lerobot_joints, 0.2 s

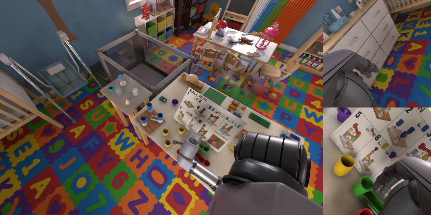R joints -35 -4 120 -39 -85 84, 181 -356 129, -9 2 -100, 10 -100 -3, 56, tips 15 11 124, 24 82 126, 5 82 125, -11 40 66, -27 38 59. L joints -31 7 123 -24 -63 56, 301 363 162, 8 0 -100, -71 -70 -6, 96, tips 15 12 123, 26 -105 124, 5 -106 125, -16 -106 122, -40 -102 103. Torso joints 645. Base. Head -56 58. Camera 199 -57 924, 30 -44 -84, -83 -56 0
{"right_j1.pos": -35.0, "right_j2.pos": -4.4, "right_j3.pos": 119.9, "right_j4.pos": -39.5, "right_j5.pos": -85.5, "right_j6.pos": 83.7, "right_grip.pos": 58, "right_thumb_x.pos": 14.9, "right_thumb_y.pos": 11.0, "right_thumb_z.pos": 124.4, "right_index_x.pos": 23.7, "right_index_y.pos": 81.8, "right_index_z.pos": 125.5, "right_middle_x.pos": 5.0, "right_middle_y.pos": 82.3, "right_middle_z.pos": 125.3, "right_ring_x.pos": -11.3, "right_ring_y.pos": 40.1, "right_ring_z.pos": 65.9, "right_little_x.pos": -27.1, "right_little_y.pos": 38.0, "right_little_z.pos": 59.0, "left_j1.pos": -31.4, "left_j2.pos": 6.9, "left_j3.pos": 123.1, "left_j4.pos": -24.4, "left_j5.pos": -63.4, "left_j6.pos": 56.1, "left_grip.pos": 100, "left_thumb_x.pos": 15.0, "left_thumb_y.pos": 12.0, "left_thumb_z.pos": 123.1, "left_index_x.pos": 25.9, "left_index_y.pos": -105.4, "left_index_z.pos": 124.4, "left_middle_x.pos": 5.0, "left_middle_y.pos": -106.2, "left_middle_z.pos": 125.3, "left_ring_x.pos": -16.1, "left_ring_y.pos": -106.3, "left_ring_z.pos": 121.7, "left_little_x.pos": -39.7, "left_little_y.pos": -102.0, "left_little_z.pos": 103.2, "t1.pos": 644.9, "forward.pos": 0.0, "left.pos": 0.0, "turn_left.pos": 0.0, "pan.pos": -55.7, "tilt.pos": 57.5}

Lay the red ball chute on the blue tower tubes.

{"right_j1.pos": -37.7, "right_j2.pos": -6.5, "right_j3.pos": 118.2, "right_j4.pos": -41.1, "right_j5.pos": -88.9, "right_j6.pos": 91.8, "right_grip.pos": 58, "right_thumb_x.pos": 14.9, "right_thumb_y.pos": 11.0, "right_thumb_z.pos": 124.4, "right_index_x.pos": 23.8, "right_index_y.pos": 81.1, "right_index_z.pos": 125.6, "right_middle_x.pos": 5.0, "right_middle_y.pos": 82.4, "right_middle_z.pos": 125.3, "right_ring_x.pos": -11.4, "right_ring_y.pos": 40.3, "right_ring_z.pos": 65.8, "right_little_x.pos": -27.4, "right_little_y.pos": 37.9, "right_little_z.pos": 59.1, "left_j1.pos": -31.4, "left_j2.pos": 6.8, "left_j3.pos": 123.1, "left_j4.pos": -24.4, "left_j5.pos": -63.4, "left_j6.pos": 56.1, "left_grip.pos": 100, "left_thumb_x.pos": 15.0, "left_thumb_y.pos": 11.9, "left_thumb_z.pos": 123.1, "left_index_x.pos": 25.9, "left_index_y.pos": -105.4, "left_index_z.pos": 124.4, "left_middle_x.pos": 5.0, "left_middle_y.pos": -106.2, "left_middle_z.pos": 125.3, "left_ring_x.pos": -16.1, "left_ring_y.pos": -106.3, "left_ring_z.pos": 121.7, "left_little_x.pos": -39.7, "left_little_y.pos": -102.0, "left_little_z.pos": 103.2, "t1.pos": 644.9, "forward.pos": 0.0, "left.pos": -0.1, "turn_left.pos": 0.0, "pan.pos": -55.6, "tilt.pos": 57.5}
